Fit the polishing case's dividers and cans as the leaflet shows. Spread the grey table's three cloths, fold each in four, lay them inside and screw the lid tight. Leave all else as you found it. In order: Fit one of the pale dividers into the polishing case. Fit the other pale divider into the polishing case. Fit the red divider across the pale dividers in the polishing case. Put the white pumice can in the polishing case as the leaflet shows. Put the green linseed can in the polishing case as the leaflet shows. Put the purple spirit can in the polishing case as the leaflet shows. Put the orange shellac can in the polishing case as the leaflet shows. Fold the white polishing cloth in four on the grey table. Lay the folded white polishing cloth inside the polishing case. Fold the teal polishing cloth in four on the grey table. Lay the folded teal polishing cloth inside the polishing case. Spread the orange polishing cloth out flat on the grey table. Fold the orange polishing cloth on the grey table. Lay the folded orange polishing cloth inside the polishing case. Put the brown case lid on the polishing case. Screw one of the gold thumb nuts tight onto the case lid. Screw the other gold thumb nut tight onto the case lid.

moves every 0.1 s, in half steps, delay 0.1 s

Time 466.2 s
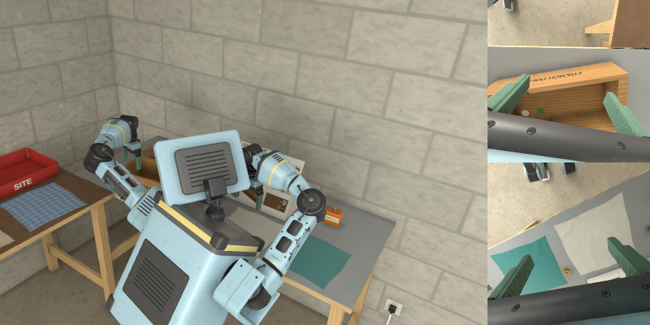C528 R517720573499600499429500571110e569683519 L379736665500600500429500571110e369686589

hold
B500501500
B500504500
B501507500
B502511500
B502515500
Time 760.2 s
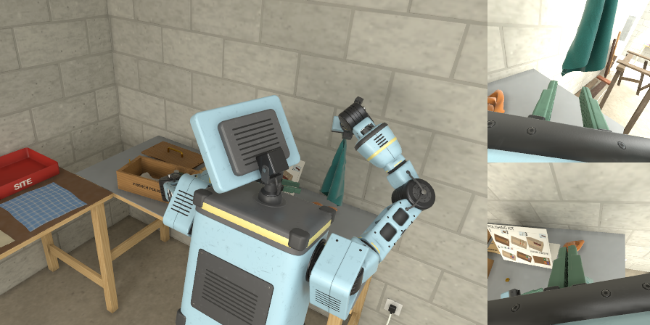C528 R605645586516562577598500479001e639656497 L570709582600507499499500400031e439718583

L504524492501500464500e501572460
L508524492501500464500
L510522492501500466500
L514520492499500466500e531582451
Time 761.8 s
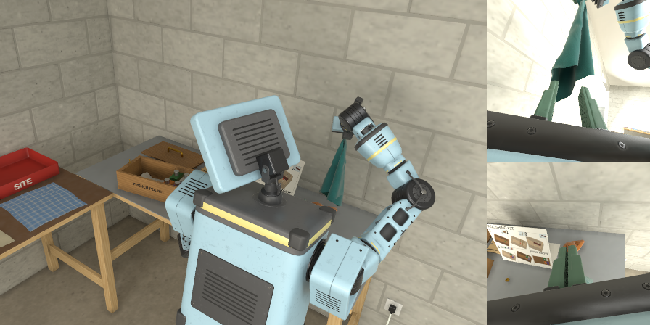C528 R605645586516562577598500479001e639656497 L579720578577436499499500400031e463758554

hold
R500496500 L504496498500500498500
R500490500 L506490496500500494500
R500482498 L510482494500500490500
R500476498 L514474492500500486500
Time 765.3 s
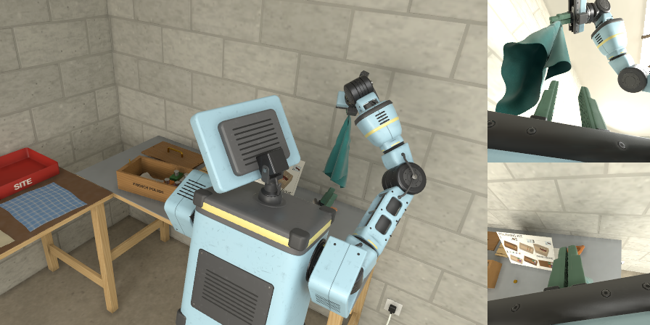C528 R605623586516562577598500479001e628642498 L599693561538407500499500400031e506759536

L502500496
hold
hold
hold
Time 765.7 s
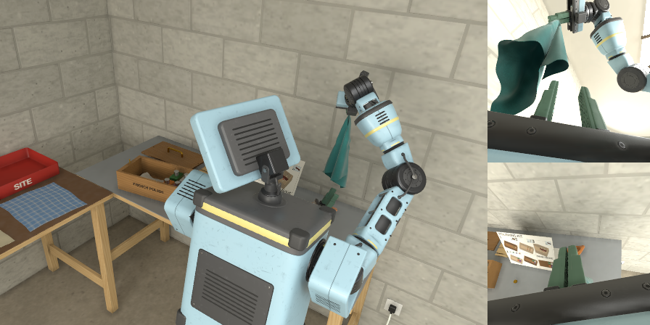C528 R605623586516562577598500479001e628642498 L599693560538407500499500400031e507759536

R500500500500504500500 L498500502
R500500500500506500500 L498500502500498502497
R500500500500510500500 L496502504500498504500
R500502500500514500500 L494502504500498506500
R500502500500520500500 L492502504500496506500
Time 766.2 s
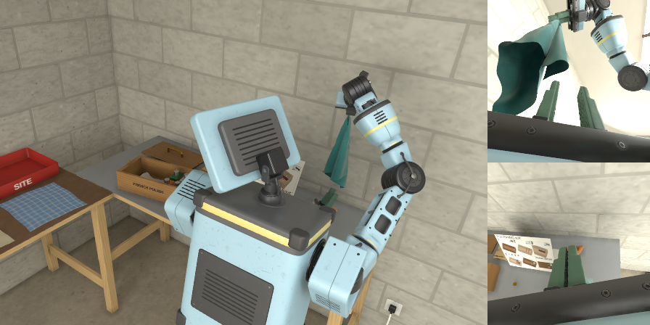C528 R605623586522562576596500472001e627641498 L599693561540409500501500400028e505760536

R500502500500522500500 L490502504500496508497
R500502498500522500500 L490502504500496508500e482510492
R500502498500522500500 L490502506500496508500e484510486
R500502498500524500500 L492502506500496508500e486510486
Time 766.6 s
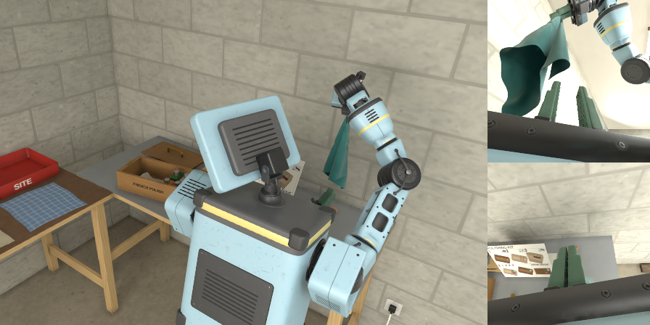C528 R605623586533562572591500458001e623639500 L597694562545411502504500400025e501762534

R500502498500524498500 L490502506500496508496e484508490
R500504500500522498500 L490504504500496508500
R500502498500522500500 L490502506500496508500
R500504498500522500500 L492502506500496508500
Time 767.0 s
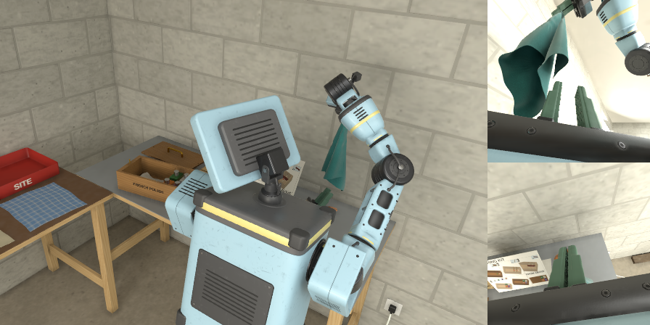C528 R605624585545561565582500443001e618636501 L595694563550414503507500400021e497763533

R500502498500522500500 L492500506500496508500
R498502498500520500500e476486503 L494498506498496508500
R498502500500518500500 L496494508498496508497
R500500498500512500500e482486498 L500490512500496508500e498502498
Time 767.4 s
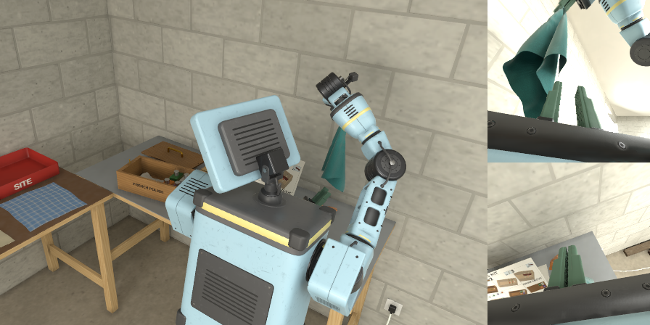C528 R605624585555561557572500430001e612634503 L593694564556417506510500400021e494764533

R502504500500508500500 L502488514500494508500
L504484512498494506500
L502480512500496504500
L504482514500496506500
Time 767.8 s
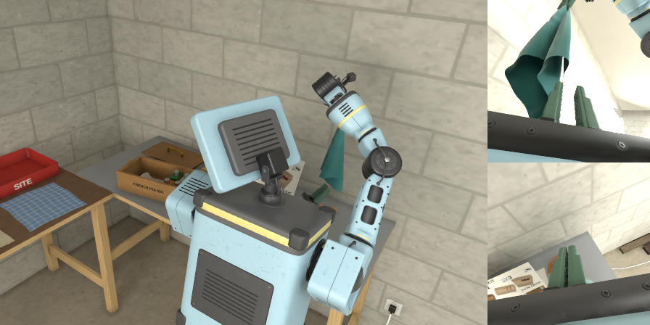C528 R605625585558561554568500427001e611633502 L593691567560420508514500401018e495764534

L504484514500496506500
L502486512498496506500
L502488508
L502492506500498502500
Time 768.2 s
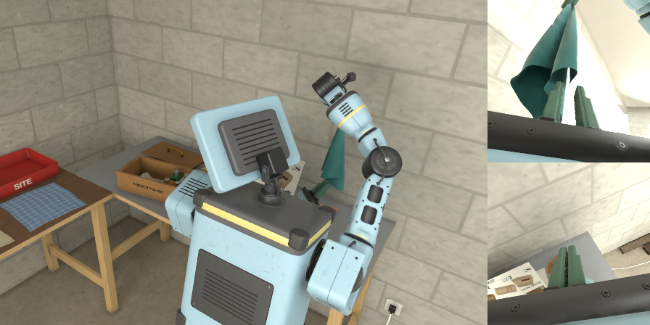C528 R605625585558561554568500427001e611633502 L594687570563423511517500401018e495763537

L502496504
L500498502500500502500
hold
hold
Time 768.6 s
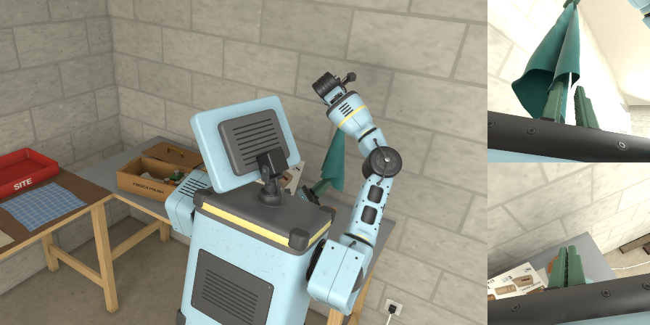C528 R605625585558561554568500427001e611633502 L594686570564424511517500401018e495763537

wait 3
L502500498
L504498496
L508496496
L510494494
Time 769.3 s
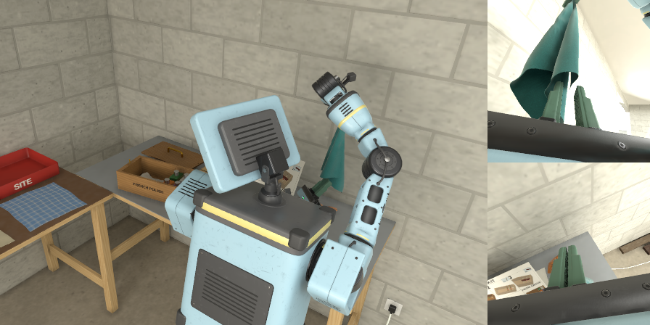C528 R605625585558561554568500427001e611633502 L595686570564424511517500401018e496763537

L512492492
L512492492
L512490496
L512490498
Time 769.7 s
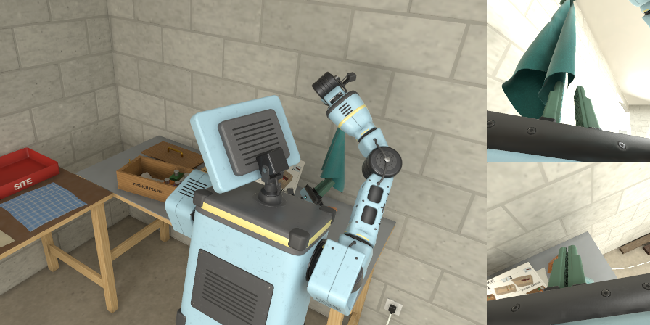C528 R605625585558561554568500427001e611633502 L597685568564424511517500401018e499762537

L514488500
L516488502
L516486502
L516488502
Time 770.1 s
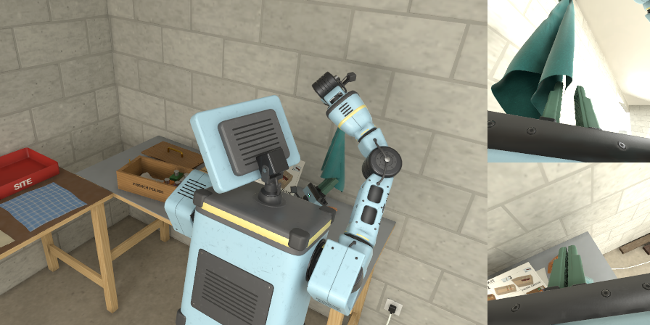C528 R605625585558561554568500427001e611633502 L601681569564424511517500401018e502760538

L516488502
L514488502
L512488502
L510490502
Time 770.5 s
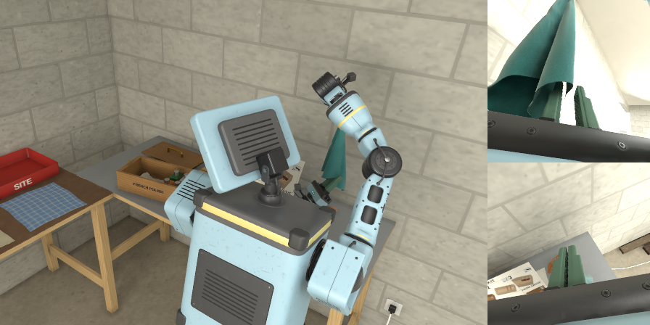C528 R605625585558561554568500427001e611633502 L604679569564424511517500401018e506758539

L508494502
hold
hold
L500498500
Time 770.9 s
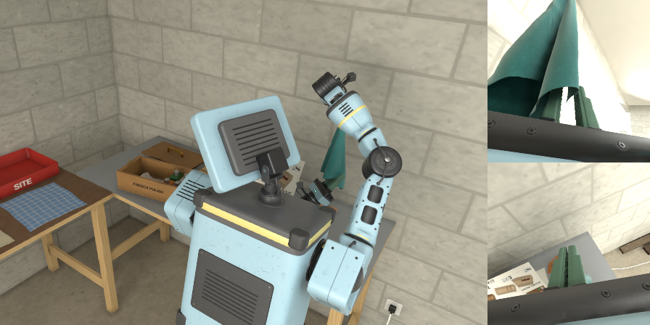C528 R605625585558561554568500427001e611633502 L605678569564424511517500401018e507758539

hold
L500500500
hold
hold
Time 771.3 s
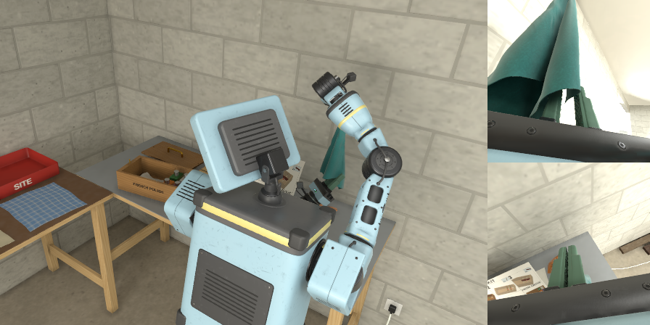C528 R605625585558561554568500427001e611633502 L605678569564424511517500401018e507758539

hold
hold
hold
hold
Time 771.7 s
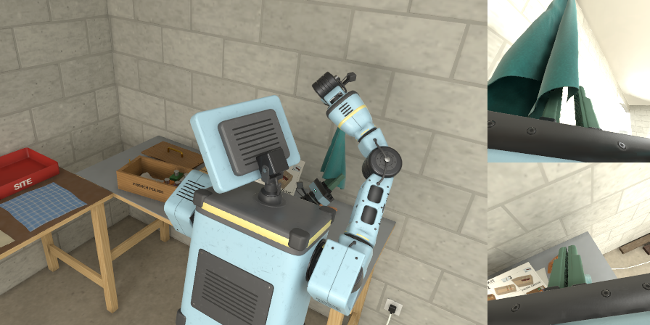C528 R605625585558561554568500427001e611633502 L605678569564424511517500401018e507758539

hold
L500500500500500500495
hold
L500500500500500500496
hold
